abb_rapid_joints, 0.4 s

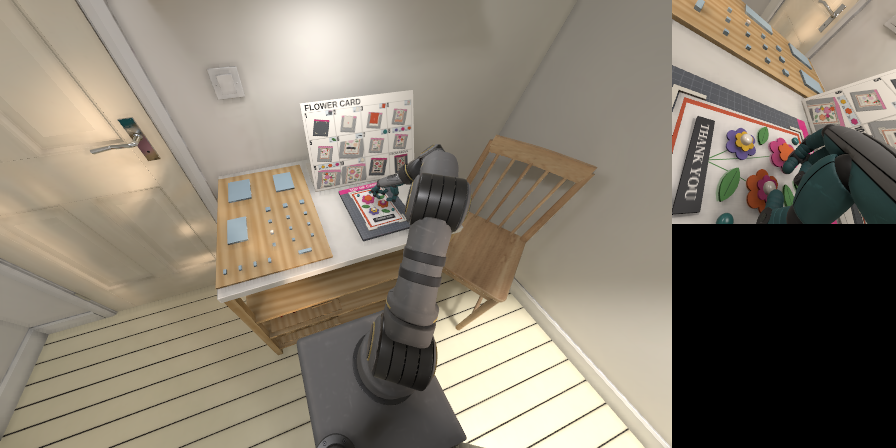R joints 33 38 -7 78 46 71 -107, 504 -197 33, 2 3 -100, 63 77 4, 12, tips 14 22 90, 15 56 92, 5 37 62. Torso joints 430. Base. Head -18 50. Camera 13 134 578, 61 -20 -77, -31 -95 0
MoveAbsJ [32.8,37.6,-6.6,77.8,46.2,71.1,-107.0], vmax, fine, tool0;
g_MoveTo 11.7;
Set_thumb [14.4,22.1,90.0];
Set_index [14.6,56.1,91.5];
Set_middle [5.3,36.8,62.1];
Set_torso [430.2];
Set_base [0.0,0.0,0.0];
Set_head [-17.9,50.0];

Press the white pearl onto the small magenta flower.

MoveAbsJ [30.4,37.6,-9.1,77.5,40.6,69.7,-104.4], vmax, fine, tool0;
Set_thumb [14.5,21.5,90.0];
Set_index [14.6,56.0,91.6];
Set_middle [5.3,36.8,62.2];
Set_head [-17.8,50.0];
